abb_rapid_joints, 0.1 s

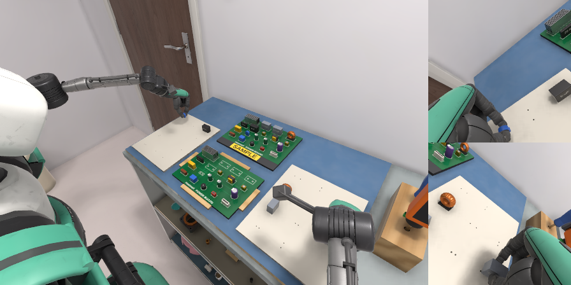R joints 98 92 -83 112 75 -55 25, 529 -415 59, 0 -1 -100, 100 0 0, 4, tips 15 34 124, 16 62 124, 7 43 66, -10 41 58, -21 40 53. L joints 113 54 -98 96 66 -62 50, 651 232 74, 0 1 -100, -100 -1 0, 0, tips 15 -36 124, 16 -52 126, 7 -45 63, -10 -42 56, -22 -42 51. Torso joints 136. Base. Camera 216 -425 551, 51 57 -64, 69 -72 -10
T_ROB_R: MoveAbsJ [98.3,91.9,-83.4,112.2,74.6,-55.1,25.0], vmax, fine, tool0;
T_ROB_R: g_MoveTo 3.8;
T_ROB_R: Set_thumb [15.4,33.8,123.8];
T_ROB_R: Set_index [15.9,61.7,124.5];
T_ROB_R: Set_middle [6.7,43.4,65.8];
T_ROB_R: Set_ring [-9.7,41.1,57.8];
T_ROB_R: Set_little [-21.2,39.7,53.0];
T_ROB_L: MoveAbsJ [113.1,54.1,-97.9,96.1,66.3,-61.7,50.0], vmax, fine, tool0;
T_ROB_L: g_MoveTo 0.0;
T_ROB_L: Set_thumb [15.1,-35.6,124.2];
T_ROB_L: Set_index [16.4,-52.3,125.7];
T_ROB_L: Set_middle [6.7,-44.7,63.0];
T_ROB_L: Set_ring [-9.9,-42.2,56.0];
T_ROB_L: Set_little [-21.8,-41.7,50.9];
Set_torso [136.2];
Set_base [0.0,0.0,0.0];

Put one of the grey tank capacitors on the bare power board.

T_ROB_R: MoveAbsJ [99.8,91.8,-81.9,112.1,76.2,-57.9,24.2], vmax, fine, tool0;
T_ROB_R: g_MoveTo 0.0;
T_ROB_R: Set_thumb [16.4,44.6,120.4];
T_ROB_R: Set_index [17.5,50.9,120.8];
T_ROB_R: Set_middle [6.6,43.4,64.8];
T_ROB_R: Set_ring [-9.8,41.4,57.3];
T_ROB_R: Set_little [-21.0,40.2,52.3];
T_ROB_L: MoveAbsJ [114.7,51.3,-99.0,103.9,63.3,-66.7,60.6], vmax, fine, tool0;
T_ROB_L: Set_thumb [16.3,-48.5,120.2];
T_ROB_L: Set_index [19.5,-38.1,120.1];
T_ROB_L: Set_middle [6.7,-44.7,62.9];
T_ROB_L: Set_ring [-10.4,-41.7,56.6];
T_ROB_L: Set_little [-21.3,-41.2,51.2];
Set_base [0.1,0.0,0.0];
